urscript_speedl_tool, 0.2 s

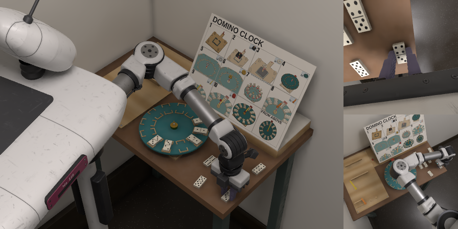R 151 1412 1076, 0 100 1, 74 0 -68, 22. Base. Camera 1422, -1 70 71, 100 2 0

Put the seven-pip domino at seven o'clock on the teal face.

speedl(in_tool([0.000, 0.000, 0.000, 0.00, 0.00, 0.00]), a=5)
rq_move(255)
set_base([0.000, 0.000, 0.00])
